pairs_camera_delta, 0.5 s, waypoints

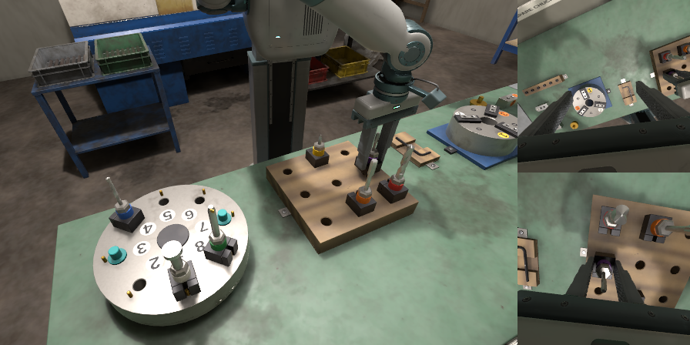R 260 -29 679, 3 74 67, -91 30 -28, 40. L 556 -233 480, 3 74 67, -98 15 -12, 128. Camera 481, -3 -74 -67

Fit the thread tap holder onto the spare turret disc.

R: position x=-59 y=-47 z=-59 grip=-10 | L: position x=+0 y=-1 z=+0 rotation rx=-0.1 ry=+0.1 rz=-0.1
